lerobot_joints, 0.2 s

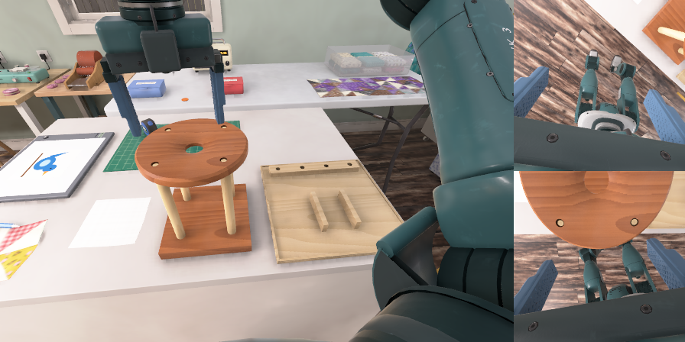R joints 127 30 -97 97 -58 98 -101, 410 -105 324, 2 0 -100, -23 -97 -1, 103. L joints 153 28 -120 88 -38 99 -131, 390 147 415, 0 0 -100, 0 -100 0, 110. Torso joints 440. Base. Head -31 40. Camera 101 -45 477, 65 -40 -64, -52 -85 0
{"right_j1.pos": 126.8, "right_j2.pos": 30.4, "right_j3.pos": -97.3, "right_j4.pos": 96.5, "right_j5.pos": -58.0, "right_j6.pos": 97.6, "right_j7.pos": -100.6, "right_grip.pos": 94, "left_j1.pos": 152.6, "left_j2.pos": 28.5, "left_j3.pos": -120.2, "left_j4.pos": 88.3, "left_j5.pos": -38.1, "left_j6.pos": 99.0, "left_j7.pos": -130.9, "left_grip.pos": 100, "t1.pos": 440.0, "forward.pos": 0.0, "left.pos": 0.0, "turn_left.pos": 0.0, "pan.pos": -31.4, "tilt.pos": 40.1}

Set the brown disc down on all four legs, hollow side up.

{"right_j1.pos": 127.8, "right_j2.pos": 31.6, "right_j3.pos": -97.3, "right_j4.pos": 98.3, "right_j5.pos": -56.7, "right_j6.pos": 97.9, "right_j7.pos": -99.8, "right_grip.pos": 94, "left_j1.pos": 152.7, "left_j2.pos": 28.4, "left_j3.pos": -120.2, "left_j4.pos": 88.1, "left_j5.pos": -38.1, "left_j6.pos": 99.2, "left_j7.pos": -131.0, "left_grip.pos": 100, "t1.pos": 438.9, "forward.pos": 0.0, "left.pos": 0.1, "turn_left.pos": 0.0, "pan.pos": -31.4, "tilt.pos": 40.1}
